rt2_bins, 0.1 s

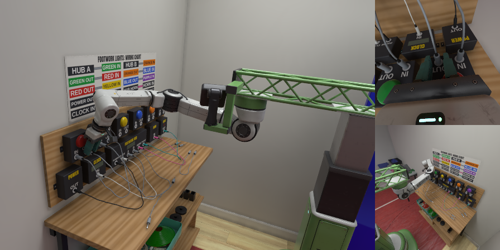R 925 328 262, 41 1 -91, -1 100 0, 30. Base. Camera 210 1095 753, 32 -89 -33, -92 -37 9

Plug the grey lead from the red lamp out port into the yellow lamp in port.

0 118 128 135 128 128 128 173 128 128 128
